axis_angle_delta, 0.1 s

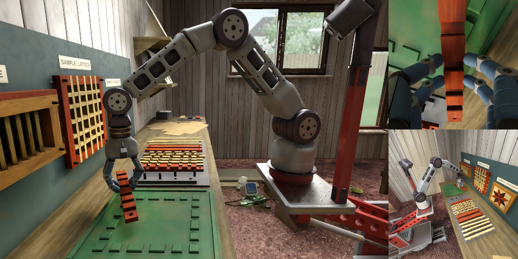R 874 195 934, 0 1 -100, 92 40 0, 26, tips 18 -20 146, 18 22 146, -18 22 146, -18 -20 146. Camera 657 808 1245, 1 -97 -23, -100 -1 0

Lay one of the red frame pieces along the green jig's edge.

position: 1.2 3.3 0.0; rotation: 0.01 0.00 -1.00 9.7; gripper: 1.1; thumb: 0.0 1.0 -0.4; index: 0.0 -1.4 -0.5; middle: 0.0 -1.4 -0.5; ring: 0.0 1.3 -0.5
